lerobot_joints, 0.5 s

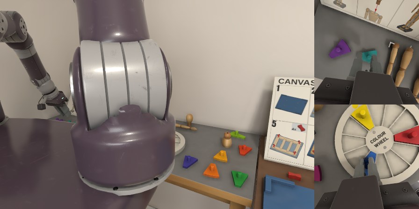R joints -38 32 63 47 -45 38 108, 490 25 35, 39 -26 -89, -55 -84 0, 11. L joints 36 45 32 64 44 22 -73, 546 469 65, 45 1 -89, 2 -100 0, 22. Torso joints 696. Base. Camera -139 -314 383, 89 36 -29, 37 -93 -2
{"right_j1.pos": -38.1, "right_j2.pos": 32.3, "right_j3.pos": 62.7, "right_j4.pos": 46.5, "right_j5.pos": -45.2, "right_j6.pos": 38.3, "right_j7.pos": 107.5, "right_grip.pos": 12, "left_j1.pos": 35.8, "left_j2.pos": 44.8, "left_j3.pos": 32.0, "left_j4.pos": 64.1, "left_j5.pos": 43.8, "left_j6.pos": 21.8, "left_j7.pos": -73.1, "left_grip.pos": 24, "t1.pos": 695.7, "forward.pos": 0.0, "left.pos": 0.0, "turn_left.pos": 0.0}

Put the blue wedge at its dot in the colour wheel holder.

{"right_j1.pos": -38.5, "right_j2.pos": 33.0, "right_j3.pos": 62.3, "right_j4.pos": 46.0, "right_j5.pos": -45.3, "right_j6.pos": 38.9, "right_j7.pos": 107.8, "right_grip.pos": 24, "left_j1.pos": 35.8, "left_j2.pos": 44.9, "left_j3.pos": 31.9, "left_j4.pos": 64.1, "left_j5.pos": 43.8, "left_j6.pos": 21.9, "left_j7.pos": -73.0, "left_grip.pos": 24, "t1.pos": 695.5, "forward.pos": 0.0, "left.pos": 0.0, "turn_left.pos": 0.0}
